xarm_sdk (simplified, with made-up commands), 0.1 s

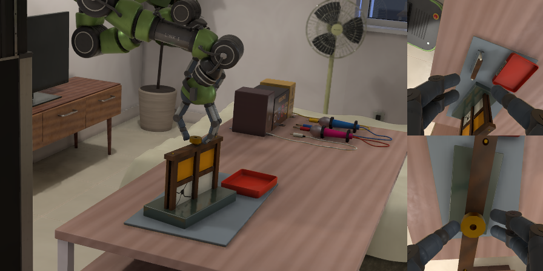R 643 -39 208, 3 0 -100, 98 17 3, 38, tips 0 -28 145, 12 27 146, -12 27 146. L 502 244 263, 8 -19 -98, 92 39 0, 39, tips 0 29 146, 12 -27 147, -12 -27 147. Base. Camera 1440 -1504 700, -45 85 -28, 87 48 6
right.set_servo_cartesian([643.0, -38.6, 208.3, 178.4, 0.3, 100.0])
right.set_gripper_position(256)
right.move_thumb(0.0, -28.2, 145.1)
right.move_index(11.5, 27.2, 146.5)
right.move_middle(-11.5, 26.7, 146.0)
left.set_servo_cartesian([501.8, 243.7, 262.8, -180.0, 12.0, 112.8])
left.set_gripper_position(264)
left.move_thumb(0.0, 28.9, 145.6)
left.move_index(11.5, -27.4, 146.6)
left.move_middle(-11.5, -27.3, 146.6)
base.move(0.0, 0.0, 0.0)

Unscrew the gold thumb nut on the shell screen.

right.set_servo_cartesian([641.0, -39.9, 209.0, 178.5, -0.2, 65.5])
right.set_gripper_position(255)
right.move_thumb(0.0, -28.0, 145.2)
right.move_index(11.5, 27.3, 146.4)
right.move_middle(-11.5, 26.2, 146.1)
left.set_servo_cartesian([501.4, 243.4, 263.0, -180.0, 11.9, 112.8])
left.set_gripper_position(270)
left.move_thumb(0.0, 29.6, 145.6)
left.move_index(11.5, -27.7, 146.7)
left.move_middle(-11.5, -27.7, 146.7)
base.move(0.1, -0.1, 0.0)
